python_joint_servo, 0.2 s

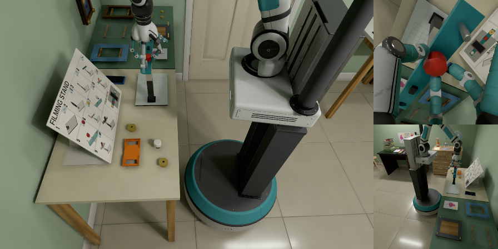R joints 10 16 118 0 47 4, 508 -77 1033, 0 0 -100, 97 -24 0, 39, tips 0 -27 146, 112 -36 130, 17 22 146, -16 22 146, -112 -36 130. Torso joints 739. Base. Camera 281 753 1647, 3 -62 -78, -99 -11 5
arm.servo_j([0.170, 0.276, 2.053, -0.002, 0.815, 0.070])
arm.gripper.move(0.039)
arm.move_thumb(0.000, -0.027, 0.146)
arm.move_index(0.112, -0.036, 0.130)
arm.move_middle(0.017, 0.022, 0.146)
arm.move_ring(-0.016, 0.022, 0.146)
arm.move_little(-0.112, -0.036, 0.130)
torso.move(0.739)
base.move(0.000, 0.000, 0.000)

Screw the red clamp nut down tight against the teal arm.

arm.servo_j([0.169, 0.279, 2.049, -0.006, 0.816, -0.397])
arm.move_index(0.113, -0.037, 0.128)
arm.move_middle(0.016, 0.022, 0.146)
arm.move_ring(-0.016, 0.023, 0.145)
arm.move_little(-0.112, -0.036, 0.129)
